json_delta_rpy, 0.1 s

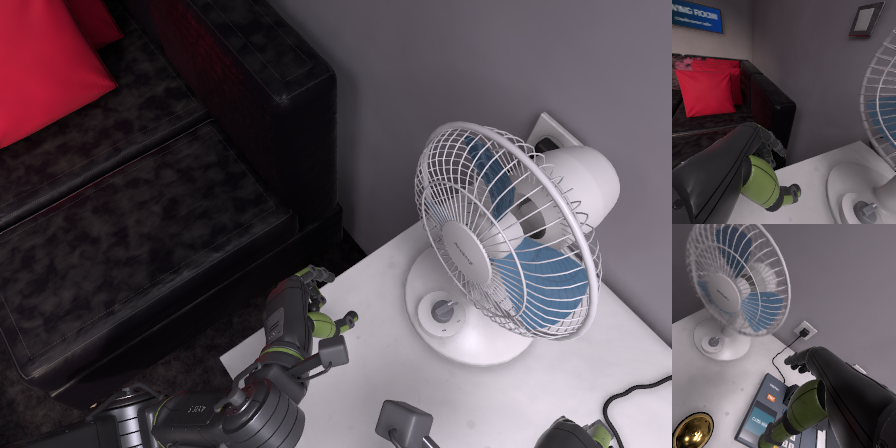R 516 -69 1145, 0 0 -100, 100 0 0, 96, tips 15 -12 123, 21 106 124, 4 106 125, -13 107 122, -28 104 102. L 521 207 973, 72 -3 -69, -12 -99 -9, 29, tips 15 -16 124, 15 -77 126, 6 -44 74, -10 -40 66, -21 -39 59. Camera 370 1 1667, 27 38 -88, 81 -59 0

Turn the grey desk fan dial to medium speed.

{"left": {"position": {"x": 10.7, "y": -19.7, "z": 0.5}, "rotation": {"roll": -1.5, "pitch": -1.7, "yaw": 3.4}}}
